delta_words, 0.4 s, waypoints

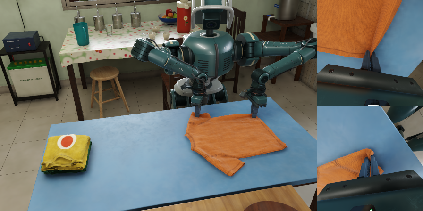R 169 764 1166, -1 100 0, 38 0 92, 5. L 443 764 1146, 0 100 0, -19 0 98, 4. Base. Camera 1578, -2 52 86, 100 4 0

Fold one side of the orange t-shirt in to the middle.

R right 1 up 15 near 11 tipaway 2 ccw 4 tipright 1 open 1 L right 1 up 5 near 4 tipaway 2 open 2 B500500500
